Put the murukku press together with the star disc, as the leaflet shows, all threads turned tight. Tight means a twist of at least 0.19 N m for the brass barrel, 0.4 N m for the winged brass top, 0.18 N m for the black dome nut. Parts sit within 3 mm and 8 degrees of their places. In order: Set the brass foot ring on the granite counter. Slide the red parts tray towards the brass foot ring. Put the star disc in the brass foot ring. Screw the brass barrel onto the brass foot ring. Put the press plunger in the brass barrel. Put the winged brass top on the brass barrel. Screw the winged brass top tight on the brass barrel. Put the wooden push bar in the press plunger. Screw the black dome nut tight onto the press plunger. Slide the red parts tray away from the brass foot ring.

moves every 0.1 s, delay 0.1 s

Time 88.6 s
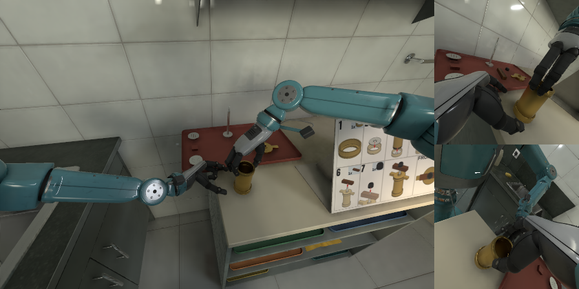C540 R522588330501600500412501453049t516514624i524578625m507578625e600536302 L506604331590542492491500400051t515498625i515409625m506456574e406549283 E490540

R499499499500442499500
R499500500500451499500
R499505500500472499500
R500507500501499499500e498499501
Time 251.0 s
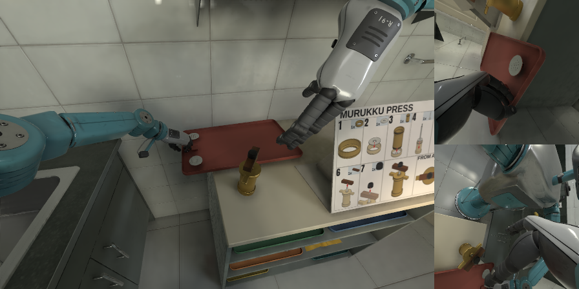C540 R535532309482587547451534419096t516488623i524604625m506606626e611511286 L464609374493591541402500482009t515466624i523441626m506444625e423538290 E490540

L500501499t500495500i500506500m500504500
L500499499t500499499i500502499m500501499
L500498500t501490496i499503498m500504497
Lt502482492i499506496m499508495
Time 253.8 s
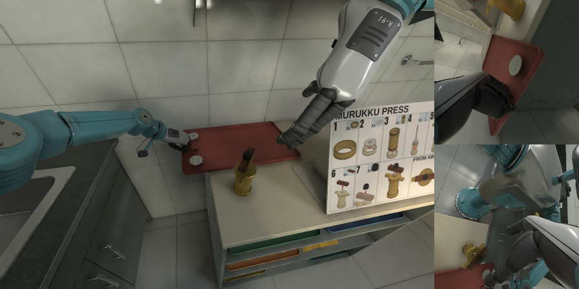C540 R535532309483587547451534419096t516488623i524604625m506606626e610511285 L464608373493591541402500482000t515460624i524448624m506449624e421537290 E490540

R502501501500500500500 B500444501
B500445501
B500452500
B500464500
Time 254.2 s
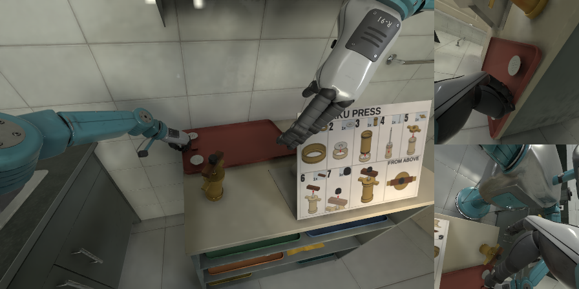C540 R535532309483587547451534419096t516488623i524604625m506606626e608511285 L464608373492591541402500482000t516460623i524447624m506449624e419537289 E490540

B500479500
hold
hold
hold
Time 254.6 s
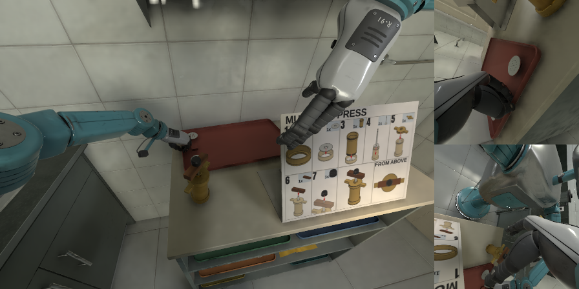C540 R535532309483587547451534419096t516488623i524604625m506606626e611511286 L464608373492591541402500482000t516460623i524447624m506449624e422537290 E490540

hold
hold
hold
hold
L500500500
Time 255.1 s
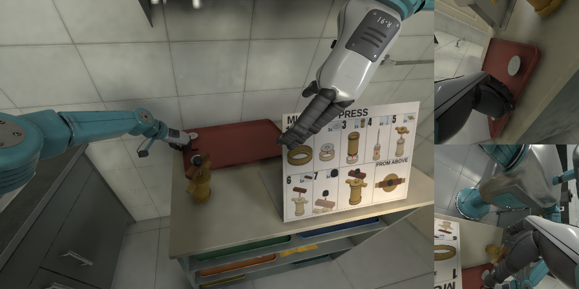C540 R535532309483587547451534419096t516488623i524604625m506606626e611511286 L464608373492591541402500482000t516460623i524447624m506449624e422537290 E490540

hold
hold
Lt500487495i498506498m499505497
hold
hold
Lt501486495
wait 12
B500499500
B500492500
B500479500
B500465500
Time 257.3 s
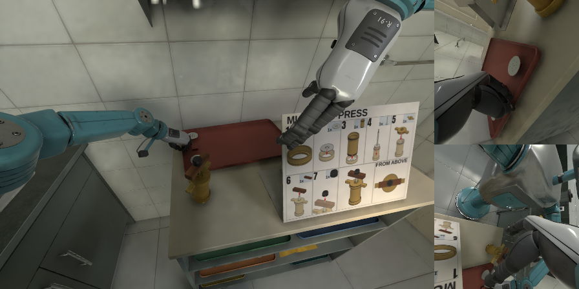C540 R535532309483587547452534419096t515488623i524604625m506606626e611511286 L464608373492591541402500482000t515461624i523447625m506449624e423537290 E490540

Lt500484494 B501453499
Lt500483493i499507497m500506497 B501445499
Lt500486494m500505498 B501440500
Lt500484494 B501438500
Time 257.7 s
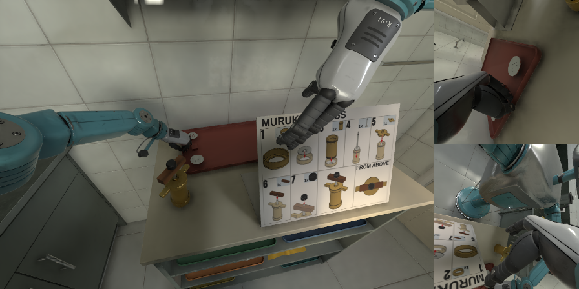C540 R535532309483587547452534419096t516488623i524604625m506606626e614511286 L464608373492591541402500482000t515460624i523447625m506449624e426537291 E490540

Lt500483493 B501439500
Lt500486495i498506498 B500443500
B500449500
Lt500485494 B500459499
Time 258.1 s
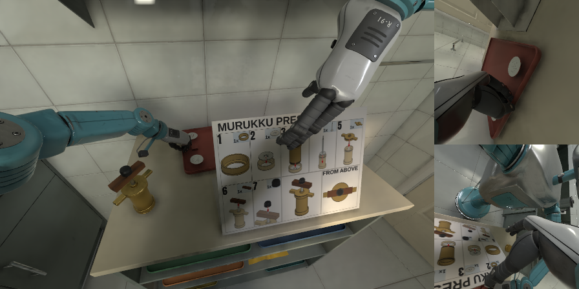C540 R535532309483587547451534419096t516488623i524604625m506606626e610511286 L464608373492591541402500482000t515461624i524447625m506449624e422536290 E490540

Lt500486494m500504498 B501471499
B500484500
hold
Lt500486495
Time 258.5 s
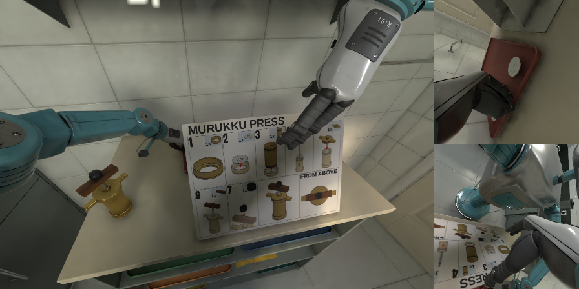C540 R535532309482587547451534419096t516488623i524604625m506606626e610511285 L464608373492591541402499482000t515461623i523447625m506449624e422536290 E490540

hold
hold
Lt500485494i499507497m499505498
Lt500486495
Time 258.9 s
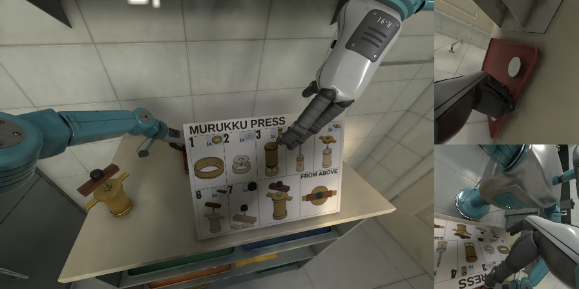C540 R535532309483587547451534419096t516488623i524604625m506606626e611511286 L464608373492591541402500482000t515460624i523447625m507449624e423537290 E490540

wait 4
Lt500491497i499504499m500503499
Lt500499500i500501500m500501500
Lt500501500i500499500m500499500
Lt500501500i500498500m500498500
Lt500501500i500498500m500497500
Lt500502500i500497500m500497500
Lt500508500i500491500m500490500
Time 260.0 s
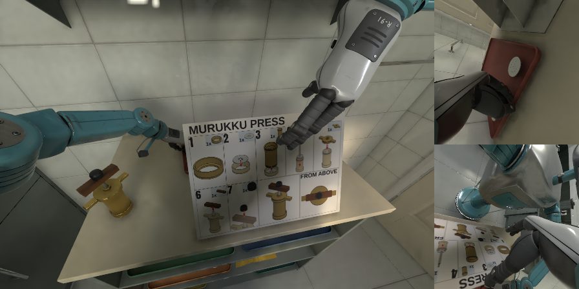C540 R535532309483587547451534419096t516488623i524604625m506606626e611511286 L464608373492591541402500482002t515463624i524445625m506447624e423536290 E490540

Lt500513500i501483500m500485501
Lt500517500i501477499m500482501
Lt500516500i500475498m500483500
Li499480498m500489500
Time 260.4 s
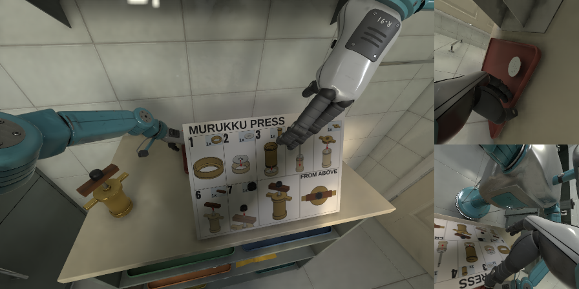C540 R535532309483587547451534419096t516488623i524604625m506606626e611511286 L464608373492591541402500482030t515475624i524429625m506432625e423537290 E490540

Li499496501
Li500502502
Li500505502
Li500505501
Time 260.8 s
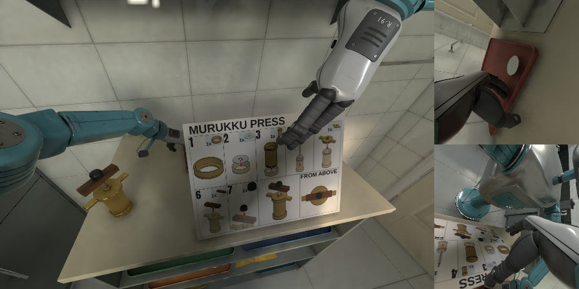C540 R535532309483587547451534419096t516488623i524604625m506606626e611511286 L464608373492591541402500482053t515486624i523415625m506421625e423537290 E490540

Li500505500
L499494500i501505500
L499480499
L498466498i500501500e489482495
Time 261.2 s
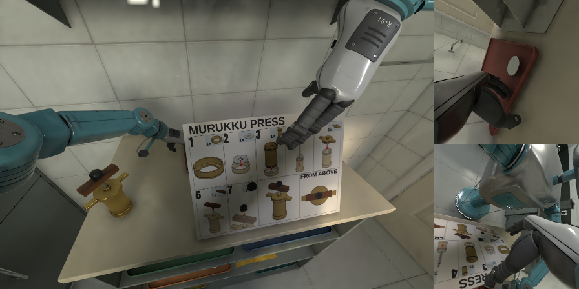C540 R535532309483587547451534419096t516488623i524604625m506606626e611511286 L464608373492591541402500482050t515486624i524421625m506421625e422536290 E490540

L495460495i500499500e483481492
L492461494e483480491
L492462493e484482491
L492462493e484486491
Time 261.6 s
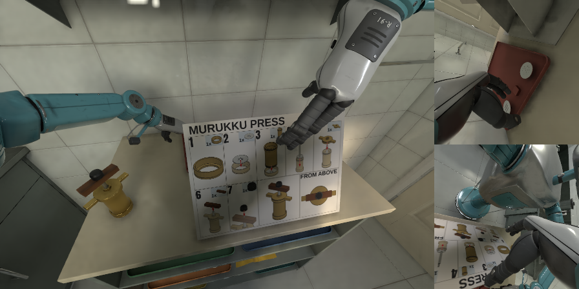C540 R535532309483587547451534419096t516488623i524604625m506606626e611511286 L462592372492591541402500482050t515486624i524421625m506421625e417528287 E490540

L492461493e485488491
L493467494e488491492
L496482497e494496496
Le499500500
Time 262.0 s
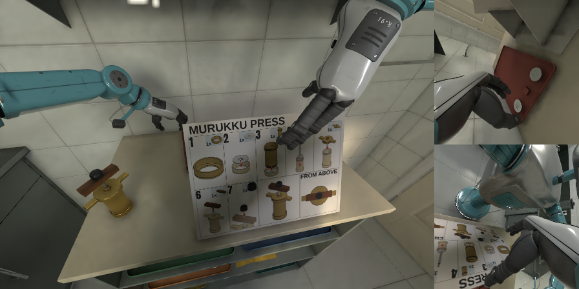C540 R535532309483587547451534419096t516488623i524604625m506606626e611511286 L459577369492591541402500482050t515486624i524421625m506421625e410522283 E490540

hold
hold
hold
hold
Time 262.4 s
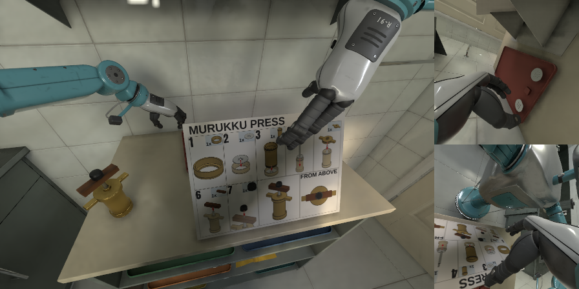C540 R535532309483587547451534419096t516488623i524604625m506606626e611511286 L458576369492591541402499482050t515486624i524421625m506421625e410522283 E490540

hold
hold
hold
hold
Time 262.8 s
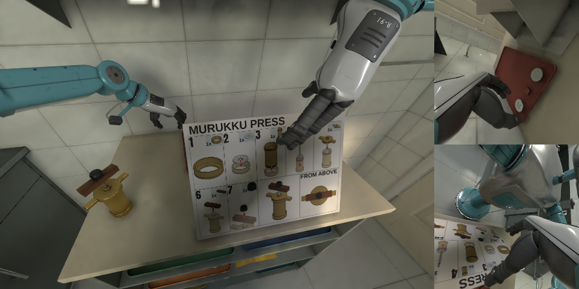C540 R535532309483587547451534419096t516488623i524604625m506606626e611511286 L458576369492591541402500482050t515486624i524421625m506421625e410522283 E490540

hold
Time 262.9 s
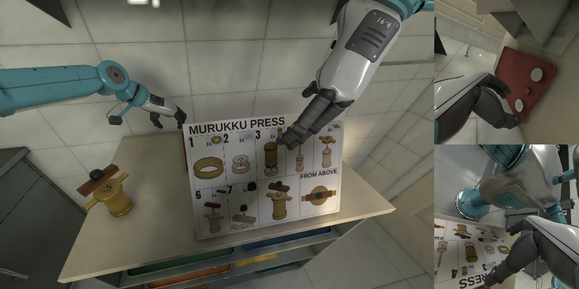C540 R535532309483587547451534419096t516488623i524604625m506606626e611511286 L458576369492591541402500482050t515486624i524421625m506421625e410522283 E490540

hold
hold
hold
hold
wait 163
done
